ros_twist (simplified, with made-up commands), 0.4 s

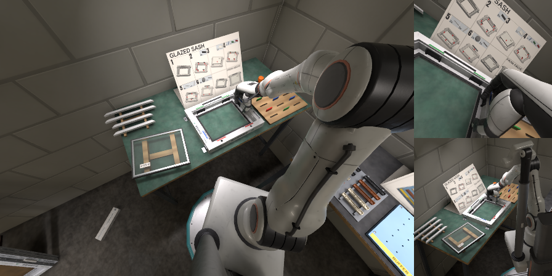R 611 180 37, 1 1 -100, 74 67 2, 35, tips 21 26 177, 23 104 178, 9 62 105, -14 57 93, -30 56 85. Base. Camera 2 178 698, 46 15 -87, 32 -95 0

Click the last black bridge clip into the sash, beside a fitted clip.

twist: {linear: {x: -0.026, y: 0.026, z: 0.020}, angular: {x: 0.00, y: 0.00, z: 0.00}}
gripper: {position: 0.039}
thumb: {thumb_x: 0.003, thumb_y: -0.004, thumb_z: 0.000}
index: {index_x: -0.003, index_y: 0.005, index_z: -0.003}
middle: {middle_x: 0.000, middle_y: 0.000, middle_z: 0.000}
ring: {ring_x: 0.000, ring_y: 0.000, ring_z: 0.000}
little: {little_x: 0.000, little_y: 0.000, little_z: 0.000}
cmd_vel: {linear: {x: 0.000, y: 0.000}, angular: {z: -0.002}}
